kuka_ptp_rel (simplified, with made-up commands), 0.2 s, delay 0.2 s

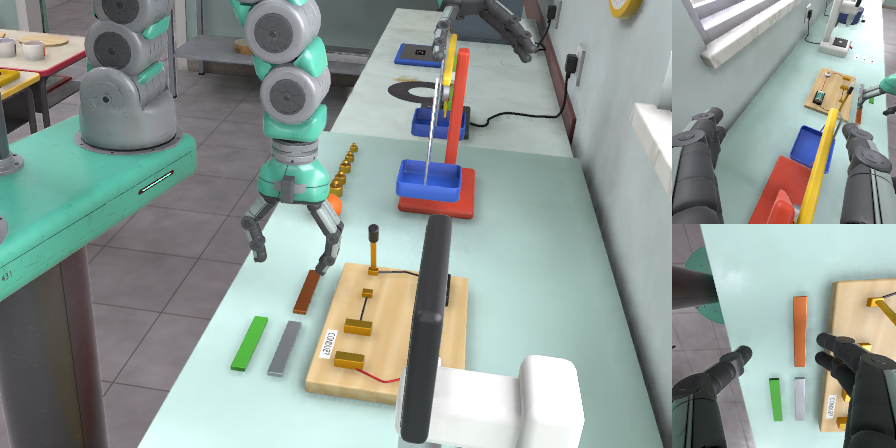R joints -23 8 -8 29 24 13 -2, 467 -2 56, 0 0 -100, 98 21 0, 70, tips 0 -44 145, 12 43 146, -12 43 146. L joints 13 7 27 20 7 23 -6, 624 356 283, 48 -65 -58, -82 -58 -2, 126, tips 0 75 145, 12 -74 147, -12 -74 147. Camera 843 -834 574, -32 83 -45, 93 38 5

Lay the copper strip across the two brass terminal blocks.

R: PTP_REL {A1 -0.28, A2 0.56, A3 0.36, A4 0.18, A5 -0.01, A6 -0.81, A7 -0.21}
R: GRIP(70.6)
